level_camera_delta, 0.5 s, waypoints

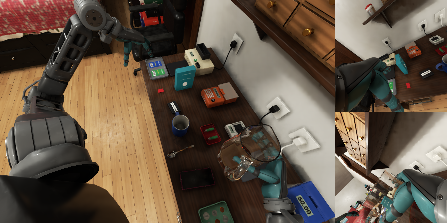R 245 418 114, -64 0 77, 77 0 64, 96, tips 13 -9 123, 20 106 124, 3 102 126, -13 104 122. L -123 402 485, 0 100 0, -85 0 -53, 96, tips 15 12 123, 21 -106 124, 4 -106 125, -13 -107 122. Base. Camera 679, 0 87 49, 100 0 0

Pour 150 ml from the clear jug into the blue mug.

R468499500492487504488t506529503i500484504m501485501r502489502 L500500501 B500500500
